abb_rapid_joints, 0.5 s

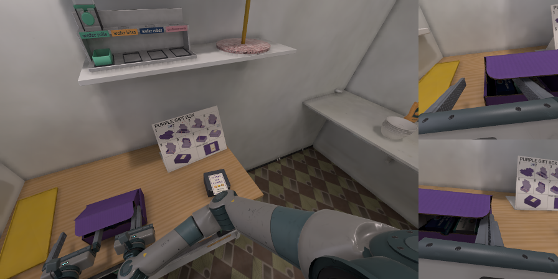R joints 43 -7 -109 83 -27 -96 108, 538 180 106, 95 6 -31, 5 -100 -4, 2. L joints 5 60 -62 114 -51 -60 113, 519 387 108, 95 10 -31, 12 -99 4, 124. Torso joints 907. Base. Camera 134 -21 818, 71 -22 -67, -30 -96 0
T_ROB_R: MoveAbsJ [42.8,-7.2,-109.5,83.2,-26.5,-96.0,108.3], vmax, fine, tool0;
T_ROB_R: g_MoveTo 1.8;
T_ROB_L: MoveAbsJ [5.1,60.0,-62.0,114.5,-51.4,-59.6,113.3], vmax, fine, tool0;
T_ROB_L: g_MoveTo 124.2;
Set_torso [906.9];
Set_base [0.0,0.0,0.0];

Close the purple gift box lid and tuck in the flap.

T_ROB_R: MoveAbsJ [42.8,-7.3,-109.6,82.9,-26.8,-96.1,108.5], vmax, fine, tool0;
T_ROB_R: g_MoveTo 0.2;
T_ROB_L: MoveAbsJ [-1.1,77.0,-58.2,113.6,-62.0,-41.0,128.7], vmax, fine, tool0;
Set_base [0.1,0.0,0.0];
